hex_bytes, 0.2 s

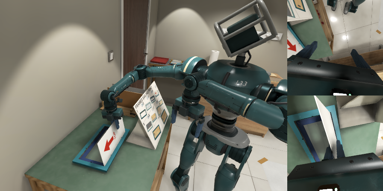R -124 622 805, 19 98 4, 95 -17 -27, 10. L 200 434 581, 0 100 0, 68 0 -74, 110. Base. Camera 744, 3 45 89, 100 -6 0

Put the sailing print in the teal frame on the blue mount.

7F779C80A6EC7F07DB8AB800800800800800800000800800800
